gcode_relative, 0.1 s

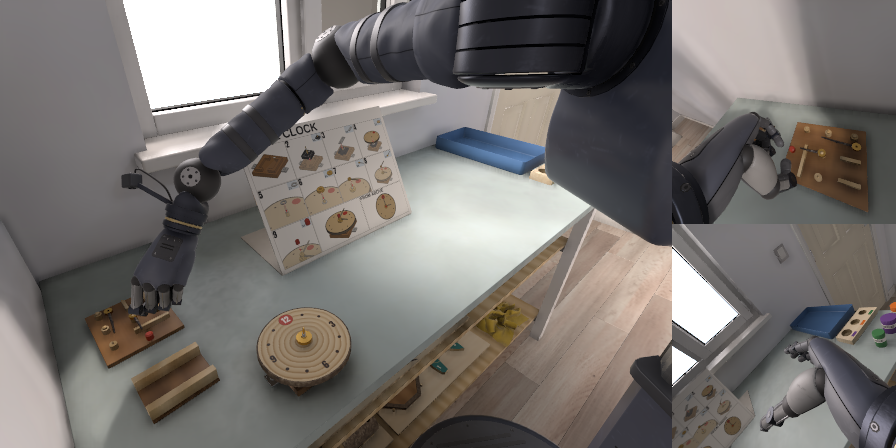R 435 -222 261, 36 88 -30, 92 -39 -3, 96, tips 15 -12 123, 21 106 124, 4 106 125, -13 107 122, -28 104 102. L 218 680 64, 9 26 -96, 96 -27 1, 10, tips 17 -29 106, 18 -64 107, 6 -44 73, -10 -40 65, -21 -39 59. Base. Camera -274 444 497, 84 -13 -52, -15 -99 0

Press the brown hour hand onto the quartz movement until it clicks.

T2 G91 G1 X4.4 Y11.9 Z-3.8 A-3.3 B1.4 C-1.5 S12.1
